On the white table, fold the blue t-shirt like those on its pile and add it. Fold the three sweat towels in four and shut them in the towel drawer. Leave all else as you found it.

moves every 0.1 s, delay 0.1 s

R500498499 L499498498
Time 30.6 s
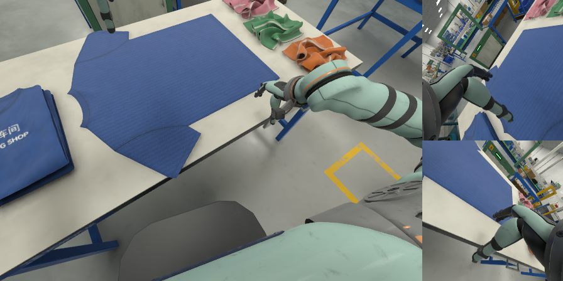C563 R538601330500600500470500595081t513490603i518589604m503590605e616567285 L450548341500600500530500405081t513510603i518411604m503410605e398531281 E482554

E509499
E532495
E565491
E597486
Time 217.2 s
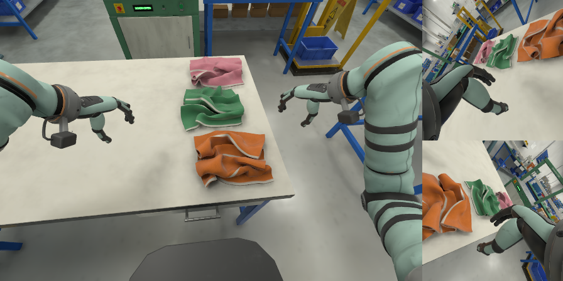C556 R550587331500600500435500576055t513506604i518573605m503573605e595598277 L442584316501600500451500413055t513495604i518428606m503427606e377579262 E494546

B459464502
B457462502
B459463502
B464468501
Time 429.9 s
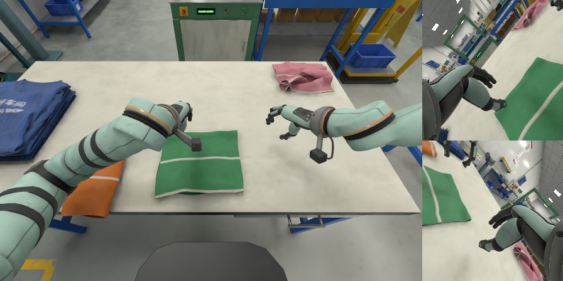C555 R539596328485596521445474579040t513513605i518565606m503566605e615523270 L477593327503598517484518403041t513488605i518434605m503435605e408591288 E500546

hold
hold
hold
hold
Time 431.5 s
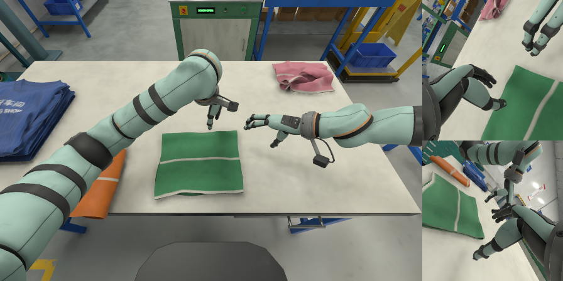C555 R528602325465592518418461542080t513493604i518586605m503586606e616533273 L496602339491597477469475408039t513487605i518435605m503435605e428582299 E500546

R488507496501485504500 L517512510490504503500
R488508496501486504500 L517513509491503503500
R487508496501486504500 L517514509491503504500e529483505
R487508496501486503500 L516514509491503504500
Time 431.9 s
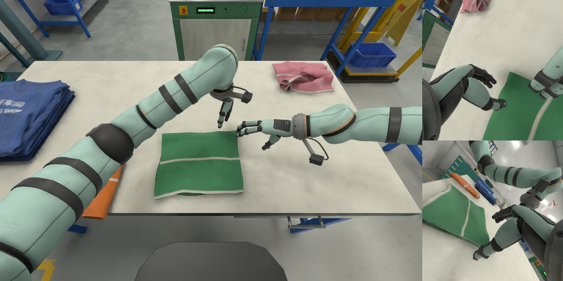C556 R523606323456589510413455522080t513493604i518586605m503586606e614540277 L504608343484591461466458416039t513487605i518435605m503435605e441577301 E500546

R488508496501486503500 L514513509492502503500
R489508496500488503500 L513512507493502503500
R491506497500491502500 L510510505495502502500
R494504497501494501500 L506507502497502501500
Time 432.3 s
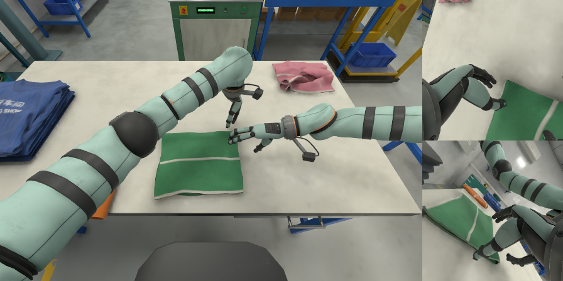C556 R518610321451587501413451504080t513493604i518586605m503586606e609546283 L511614347477583450466445424039t513487605i518435605m503435605e456569301 E500546

R496501498501497501500 L502502500499501501500
L499499498500500500500
L498498498
hold
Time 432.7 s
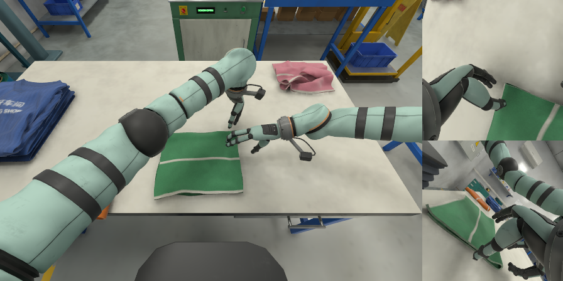C556 R517611321449586500414449500080t513493604i518586605m503586606e608548285 L512615348476582448465443426039t513487605i518435605m503435605e462566301 E500546

hold
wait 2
L498498497
hold
L498498498
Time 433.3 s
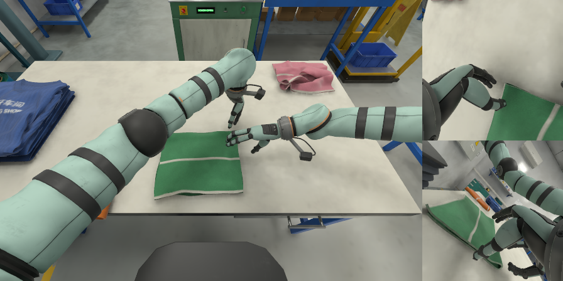C556 R517611321450586500414450500080t513493604i518586605m503586606e608548285 L512615348476582448465443426039t513487605i518435605m503435605e461567301 E500546

hold
hold
L498500497
L498502497
L498503496
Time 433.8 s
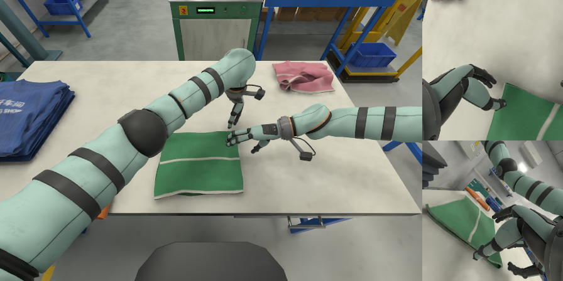C556 R517611321450586500414450500080t513493604i518586605m503586606e608548285 L512616347476582448465443426039t513487605i518435605m503435605e461567301 E500546

L498504495
L498505494
L498506492
L498505491
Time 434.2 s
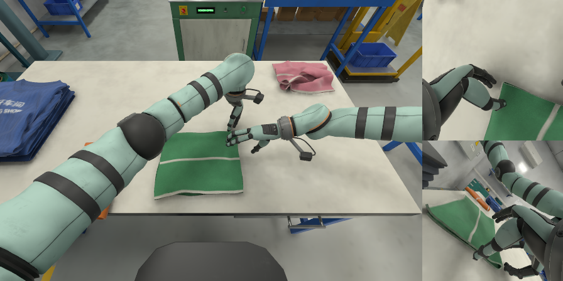C556 R517611321450586500414450500080t513493604i518586605m503586606e608548285 L511618346476582448465443426039t513487605i518435605m503435605e460569300 E500546

L498502491
L497500490
L497498490
L497498490
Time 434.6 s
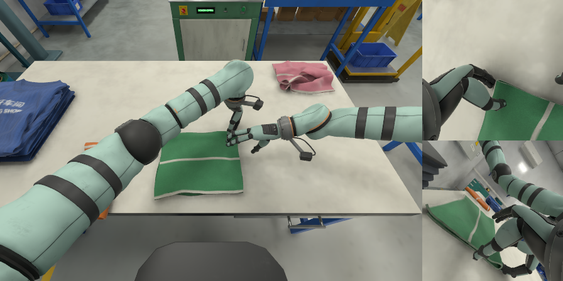C556 R517611321450586500414450500080t513493604i518586605m503586606e608548285 L511620343476582448465443426039t513487605i518435605m503435605e456574300 E500546

L497498491
L497499492
L498499494
L499498496
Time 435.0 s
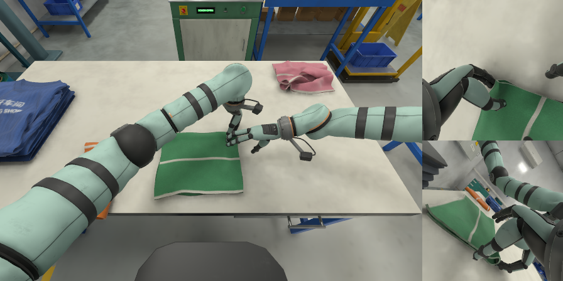C556 R517611321450586500414450500080t513493604i518586605m503586606e608548285 L510620339476582448465443426039t513487605i518435605m503435605e453576300 E500546

hold
hold
L499499500t500497500i500503500m500503500
Lt500495500i500505500m500505500
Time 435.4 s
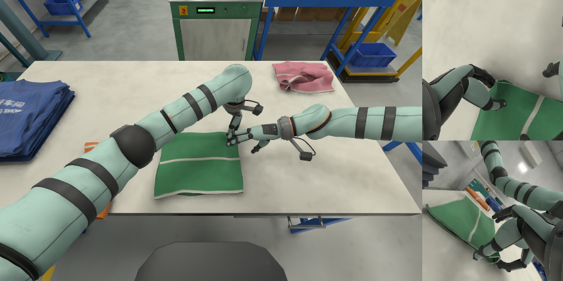C556 R517611321450586500414450500080t513493604i518586605m503586606e608548285 L510620339476582448465443426039t513487605i518435605m503435605e453577299 E500546

L500500500t500495500i500505500m500505500
L500500501t500495500i500505500m500505500
L500499501t500495500i500505500m500505500
L500499501t500495500i500505500m500505500
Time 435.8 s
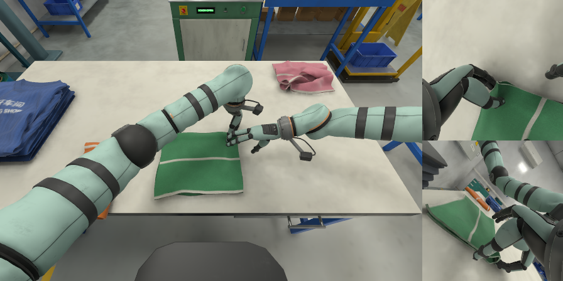C556 R517611321450586500414450500080t513493604i518586605m503586606e608548285 L510621340476582448465443426028t513481605i518441605m503441605e454576299 E500546

Lt500495500i500505500m500505500
L499500500t500495500i500505500m500505500
L499500501t500495500i500505500m500505500
L500500501t499495500i500505500m500505500
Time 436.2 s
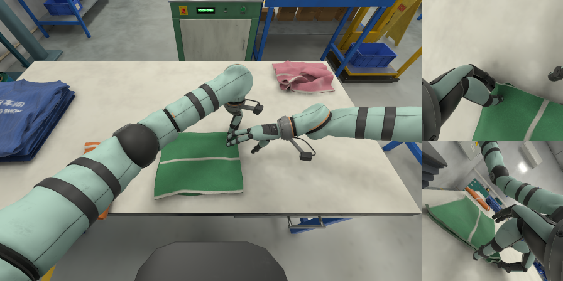C556 R517611321450586500414450500080t513493604i518586605m503586606e608548285 L511622341476582448465443426015t513475605i518447605m503448605e455575299 E500546

Lt499495500i500505500m500506500
L500499500t500494500i500506500m500506500
L500499500t500494500i500506500m500506500
L499499500t500493499i500507499m500506499
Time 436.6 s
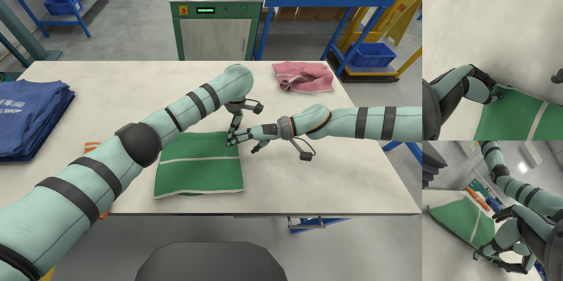C556 R517611321450586500414450500080t513493604i518586605m503586606e608548285 L511622341476582448465443426006t513471605i518452606m503453606e456575299 E500546

Lt500492499i500507499m500506499
Lt500496499i500507498m500507499
Li499507498m501507499
Lt500489497m501504498
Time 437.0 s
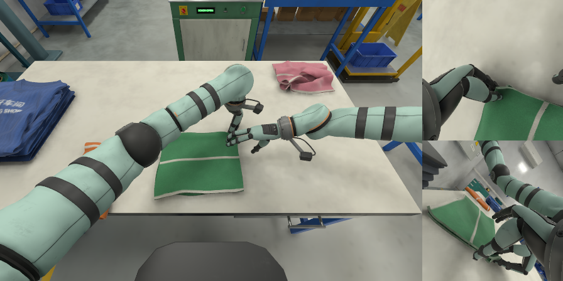C555 R517611321450586500414450500080t513493604i518586605m503586606e608548285 L511622342476582448465443426004t513473606i519456606m503457607e456575299 E500546

Lt501481495i498509497m501505497
Lt502475492i498512495m501506496
Lt502475491i499513494
Li500514494m501508495
hold
Li496513495
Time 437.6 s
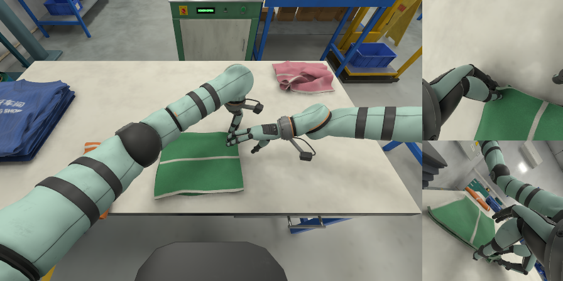C555 R517611321450586500414450500080t513493604i518586605m503586606e608548285 L511622342476582448465443426002t514471606i520457606m504456607e456575299 E500546

hold
hold
hold
R498500499 L499495498501501500500
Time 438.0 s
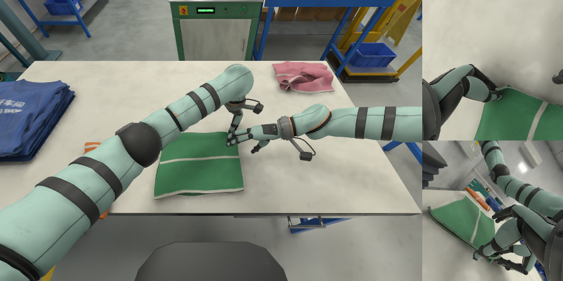C555 R517611321450586500414450500080t513493604i518586605m503586606e608548285 L511622342476582448465443426002t512471606i515457606m504457606e456575299 E500546

R497502499 L498491497501502500500
R496503500 L497488497502503499500
R495504500 L497485496503504498500
R495505499 L496483496502505498500
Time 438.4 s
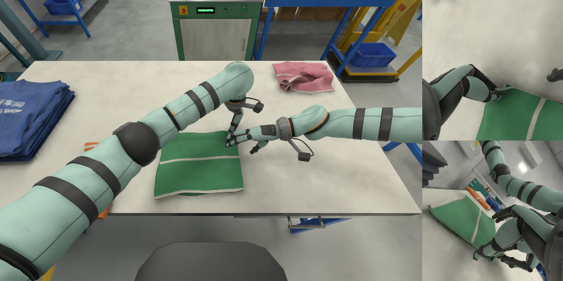C556 R516612321450586500414450500080t513493604i518586605m503586606e607549285 L511619341475583450463444426002t512471606i515457606m504457606e455575300 E500546

R496505499 L495483495502506499500
R496504500 L495484495502507499500
R496503500 L496486495502507498500
R497503499 L496487495502506498500
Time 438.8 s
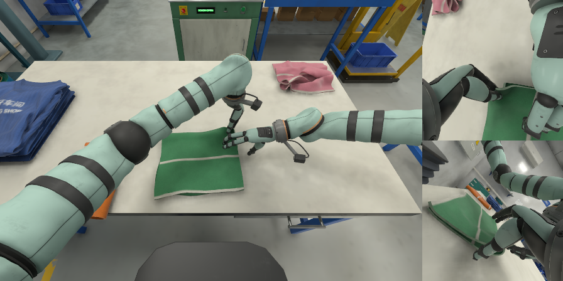C556 R514615322449586500414449500080t513493604i518586605m503586606e606551286 L509613340473586456455448427002t512471606i515456606m504457606e450575301 E500546

R497502499 L495488495502506499500
R498502499 L495489495502506499500
R498501499 L496491495501505499500
R498500499 L497493496501504499500
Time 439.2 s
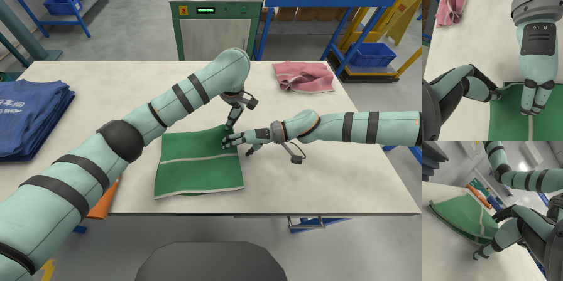C556 R514617322450586500414450500080t513493604i518586605m503586606e605553287 L508608338471588462446452431002t512471606i515456606m504457606e446575302 E500546

L497495497
L498497498500501500500
hold
L499498499
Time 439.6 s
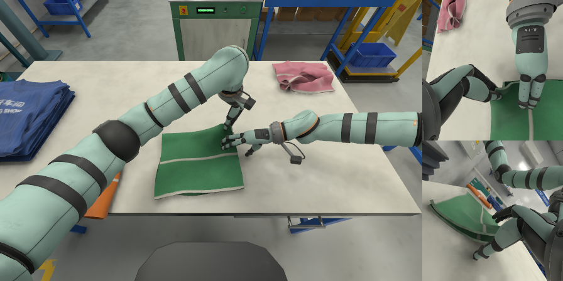C556 R513617322450586500414450500080t513493604i518586605m503586606e605553287 L507607338470588464444453432002t512471606i515456606m504457606e445575302 E500546

hold
hold
R499499499
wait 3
R498499500 L498496498501502499500
L497493498501504499500
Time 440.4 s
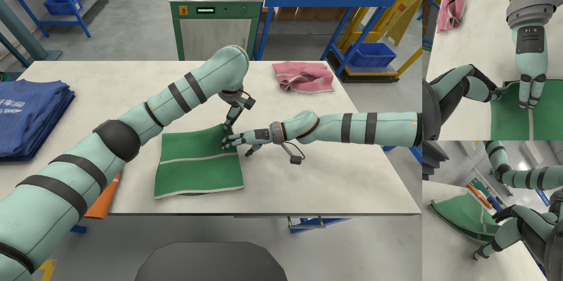C556 R513617322450586500414450500080t513493604i518586605m503586606e605553287 L507606338470588464443453432002t512471606i515456606m504457606e445575302 E500546

R498499501 L497492498501504499500
R499499502 L498493497501504499500e495495503
R499499501 L497493498501504499500e493493504
R498499501 L497493498501503499500e494493503
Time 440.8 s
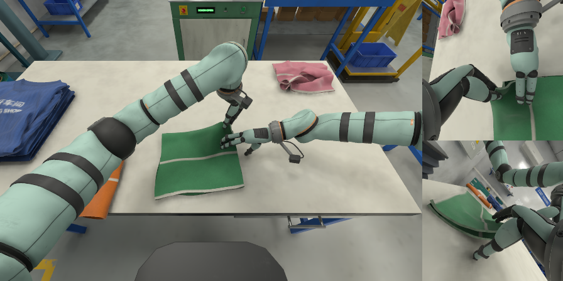C556 R513618323450586500414450500080t513493604i518586605m503586606e604553288 L506604337469589468438455435002t512471606i515456606m504457606e443574302 E500546

L498495498
hold
L499498499
hold
hold
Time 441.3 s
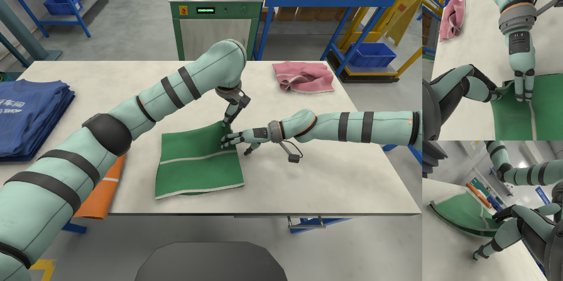C556 R513618323450586500414450500080t513493604i518586605m503586606e604554288 L506603337469590469437456436002t512471606i515456606m504457606e441572303 E500546

hold
R497499499t500507501i500493501m500495500
R495500499t500512501i500488501m500489500
R494500500t500511500i500489500m500489500
R493500500t500504500i500499500m500501500
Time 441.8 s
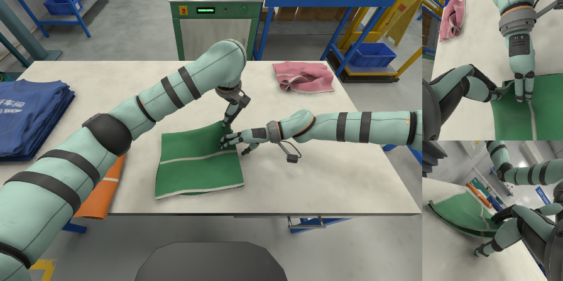C556 R512618323450586500414450500065t513501605i518577606m503579606e603554288 L506603337469590469437456436002t512471606i515456606m504457606e441572303 E500546

R493500499t500498500i500501500m500499500
R494500499t500500499i500501500
R494500498t500508500i500494500m500495500
R494500498t500516499i500490500m500494499
